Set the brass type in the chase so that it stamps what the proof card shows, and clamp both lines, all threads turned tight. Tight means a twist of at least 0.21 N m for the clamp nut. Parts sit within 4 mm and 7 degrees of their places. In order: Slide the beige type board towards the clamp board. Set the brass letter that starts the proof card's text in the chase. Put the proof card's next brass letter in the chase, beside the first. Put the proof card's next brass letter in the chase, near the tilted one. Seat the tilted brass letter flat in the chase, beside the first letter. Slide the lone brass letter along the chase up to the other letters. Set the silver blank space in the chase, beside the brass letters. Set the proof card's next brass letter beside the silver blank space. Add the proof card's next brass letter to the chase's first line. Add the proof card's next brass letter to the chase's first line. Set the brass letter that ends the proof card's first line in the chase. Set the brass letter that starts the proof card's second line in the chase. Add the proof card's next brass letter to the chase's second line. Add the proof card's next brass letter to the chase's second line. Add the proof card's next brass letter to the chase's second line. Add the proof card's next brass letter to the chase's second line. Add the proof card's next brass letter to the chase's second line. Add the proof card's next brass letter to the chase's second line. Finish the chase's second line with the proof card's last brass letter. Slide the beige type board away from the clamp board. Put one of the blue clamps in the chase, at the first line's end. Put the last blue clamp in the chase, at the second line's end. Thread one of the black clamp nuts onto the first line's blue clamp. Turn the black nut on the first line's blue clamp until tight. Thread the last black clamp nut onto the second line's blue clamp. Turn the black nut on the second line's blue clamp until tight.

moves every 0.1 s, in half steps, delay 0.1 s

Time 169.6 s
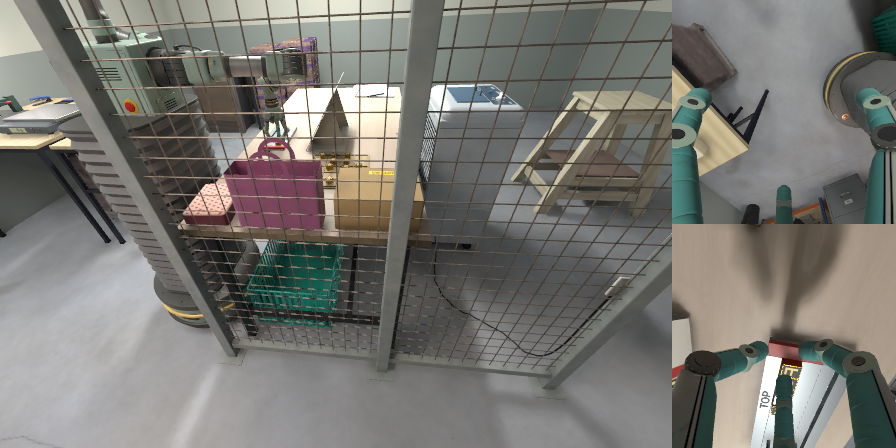C539 R425626571500600500408500539035t500474646i522512646m478513647e459542510 L231576646500600500598500483142t500582647i571459647m429459647e293533618

R583496360499474501500e469494322
R597496368499474499500e458492337
R608498377499474499500e453490359
R616498384499474499500e453484385
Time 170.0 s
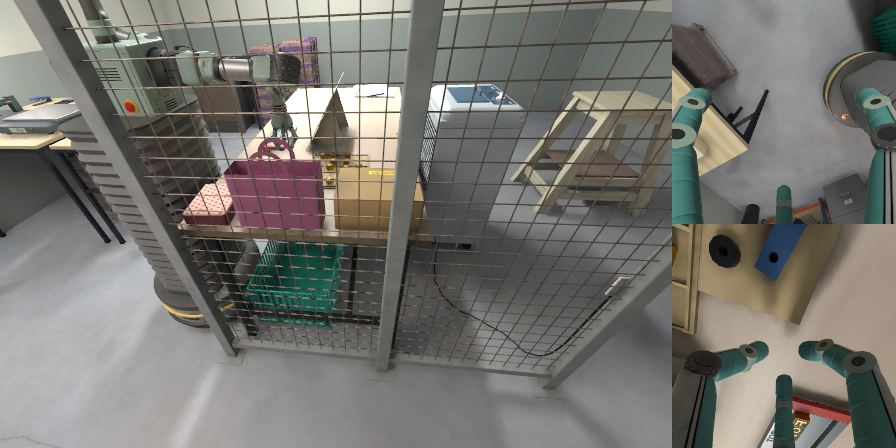C539 R438626550500600500404499526035t500474646i522512646m478513647e455541487 L231576646500600500598500483142t500582647i571459647m429459647e293533618

R621498389500474500500e458482406
R624496392500472500500e461480431
R627496395500472500500e468480447
R627496395499472499500e478486465
